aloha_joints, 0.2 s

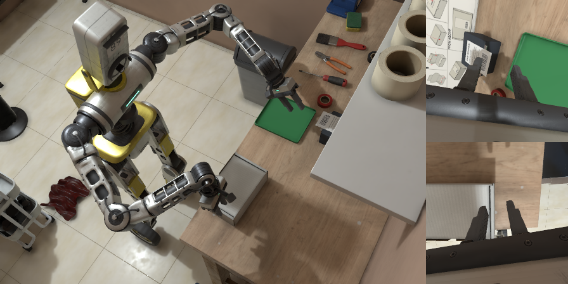R joints 74 30 -68 91 64 -97 46, 526 -130 152, 23 -1 -97, 15 -99 5, 32. L joints 69 70 -74 99 62 -48 -53, 567 358 153, 68 -8 -73, -73 -3 -68, 49. Torso joints 485. Base. Camera 901 -566 1560, -33 39 -86, 85 52 -9
[1.207, 1.221, -1.296, 1.736, 1.087, -0.839, -0.932, 0.44, 1.283, 0.517, -1.179, 1.595, 1.115, -1.691, 0.802, 0.29, 0.485, 0.000, 0.000, 0.000]

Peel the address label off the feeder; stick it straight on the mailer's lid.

[1.151, 1.257, -1.297, 1.696, 0.929, -0.687, -0.884, 0.44, 1.290, 0.540, -1.165, 1.568, 1.113, -1.688, 0.955, 0.29, 0.484, 0.000, 0.000, 0.000]
